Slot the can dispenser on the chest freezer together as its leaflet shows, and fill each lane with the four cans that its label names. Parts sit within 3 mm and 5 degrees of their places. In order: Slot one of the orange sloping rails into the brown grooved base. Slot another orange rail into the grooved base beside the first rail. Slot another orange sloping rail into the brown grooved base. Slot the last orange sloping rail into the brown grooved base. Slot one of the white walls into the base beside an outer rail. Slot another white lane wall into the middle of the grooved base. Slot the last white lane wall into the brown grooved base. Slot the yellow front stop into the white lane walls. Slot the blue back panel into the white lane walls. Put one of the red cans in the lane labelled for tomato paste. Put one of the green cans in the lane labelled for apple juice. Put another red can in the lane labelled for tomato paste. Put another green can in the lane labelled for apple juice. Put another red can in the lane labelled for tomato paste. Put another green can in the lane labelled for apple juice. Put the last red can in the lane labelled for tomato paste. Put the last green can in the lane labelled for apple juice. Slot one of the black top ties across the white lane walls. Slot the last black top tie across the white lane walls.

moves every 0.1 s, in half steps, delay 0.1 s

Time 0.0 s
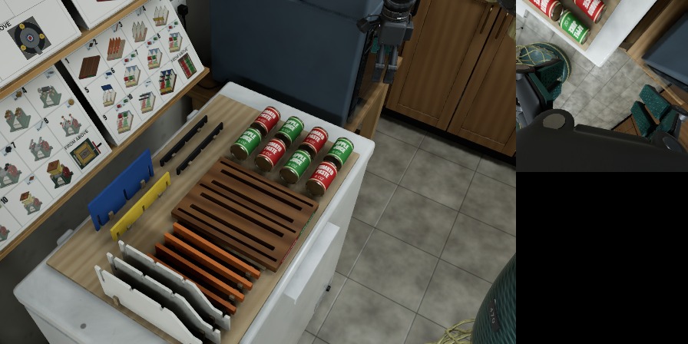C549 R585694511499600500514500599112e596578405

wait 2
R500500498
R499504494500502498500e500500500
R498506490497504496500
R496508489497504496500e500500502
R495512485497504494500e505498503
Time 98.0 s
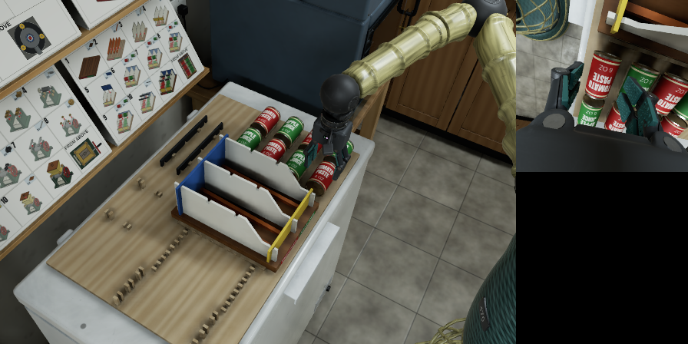C549 R551736463500600500414500552067e648668534

R502550500
R502536498500500500500
R500518498e496510501
R500508500
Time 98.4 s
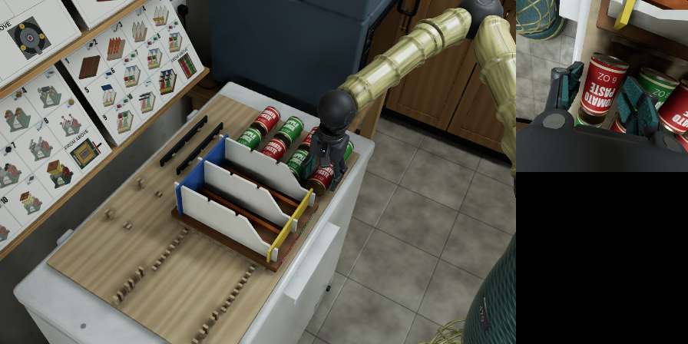C549 R551747463500600500414500552067e646669534

hold
hold
R500498498500500500460
R500500498500500500460
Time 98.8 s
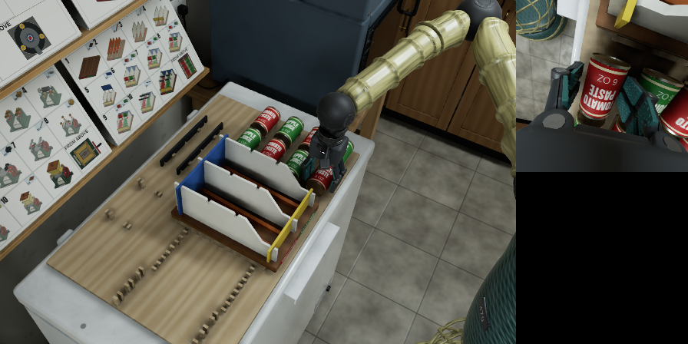C549 R551748463500600500414500552067e647671534

R500500498500500500460
R500500498500500500490
R500500498500500500490
R502500498500500500490
hold
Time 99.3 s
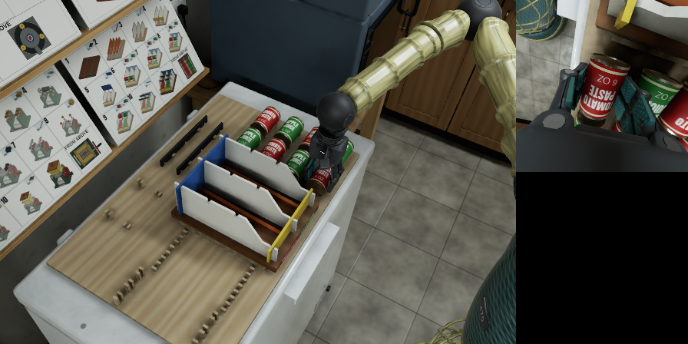C549 R551748463500600500414500552053e646671534

hold
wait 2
R500480500
R500458500
R500440498
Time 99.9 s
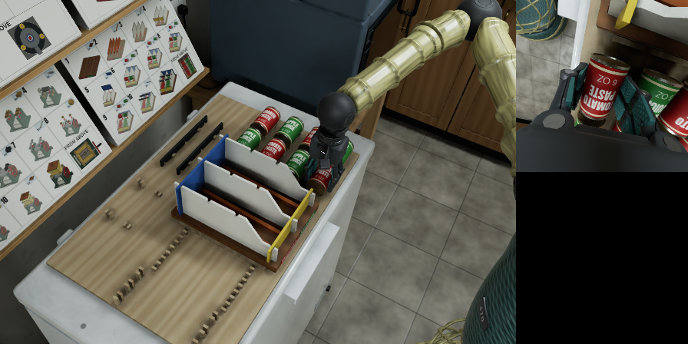C549 R551747463500600500414500552053e647671534

R499434496
R492428491
R487426486
R479418476
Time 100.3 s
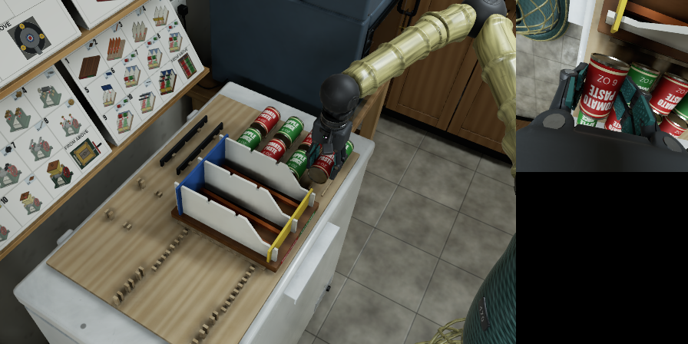C549 R551733463500600500414500552053e648667534

R471414465e459432479
R463428454e448430475
R456450450
R445474439
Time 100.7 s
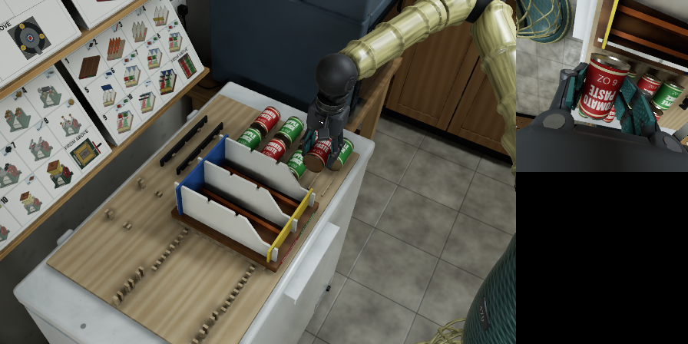C549 R545716456500600500414500552053e640653529

R435490427
R429496418e403438450
R430496420498500502500
R432498422
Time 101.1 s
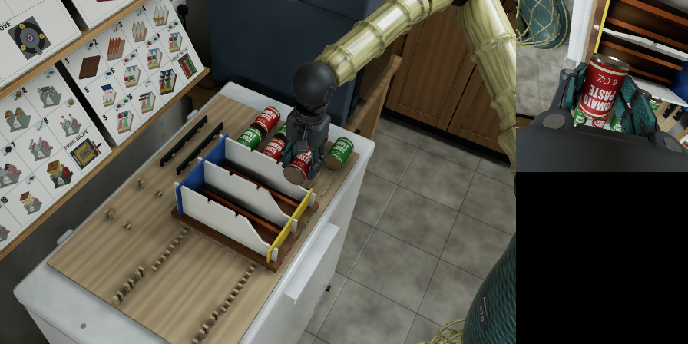C549 R533713443501600500414500552053e620638519

R435500425
R440502430e425474449
R450502442
R466506462
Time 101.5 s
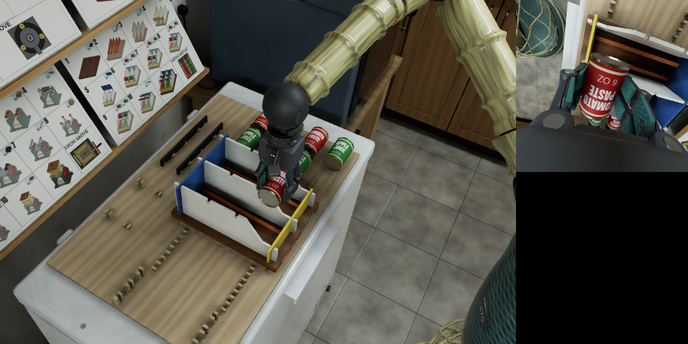C549 R519712427500600500414500552053e601628506

R479508478
hold
R498500498
R500498500498500500500
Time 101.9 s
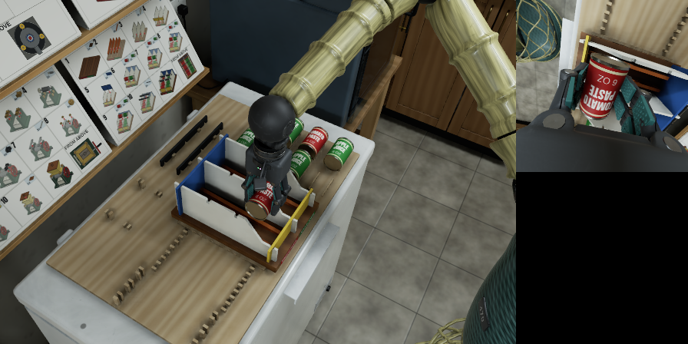C549 R512714419500600500414500552053e595627501

hold
hold
R502506500
R502512500
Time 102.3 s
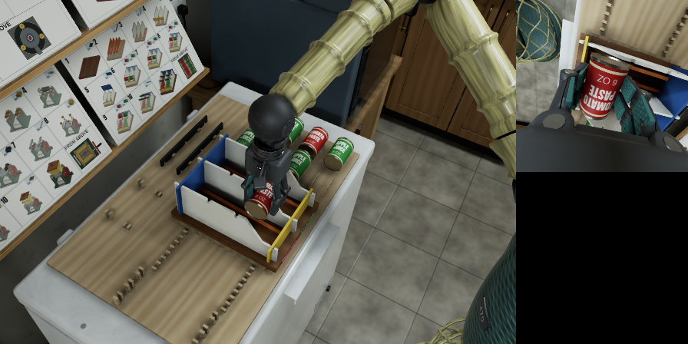C549 R512714419500600499414501552053e595627502

R502518500
R502522498
R502530498e488514500
R500540498e486520503
